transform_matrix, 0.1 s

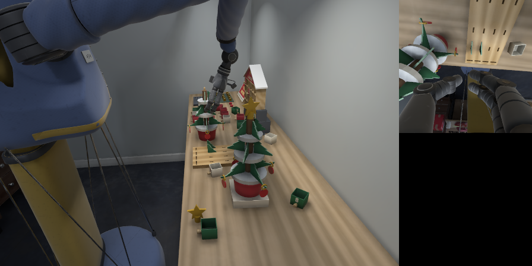R 633 63 241, -39 9 -92, -20 -98 -1, 14, tips 0 -19 177, 15 17 178, -15 17 178. Base. Camera 355 -969 611, 19 88 -43, 97 -23 -6
matrix: 0.900 -0.201 -0.386 0.633 -0.181 -0.980 0.087 0.063 -0.395 -0.008 -0.918 0.241; gripper: 0.014; thumb: 0.000 -0.019 0.177; index: 0.015 0.017 0.178; middle: -0.015 0.017 0.178
base: 0.000 0.000 0.000

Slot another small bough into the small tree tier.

matrix: 0.893 -0.193 -0.407 0.630 -0.177 -0.981 0.077 0.050 -0.414 0.003 -0.910 0.214; index: 0.015 0.018 0.178
base: 0.000 0.000 -0.001
